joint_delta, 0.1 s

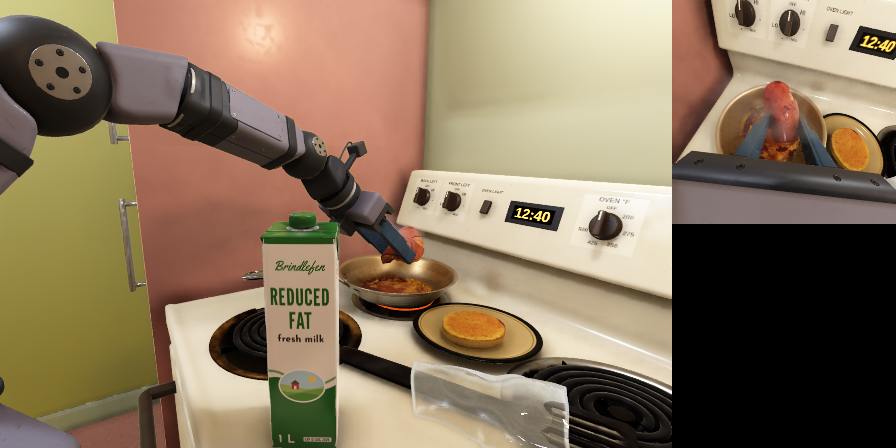R joints -73 36 74 156 -26 32, 313 649 105, 39 63 -67, 85 -52 0, 52. Torso joints 735. Camera 461 -10 299, -37 90 -20, 92 38 -1

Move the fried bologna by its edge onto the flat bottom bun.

R507496501500492507499
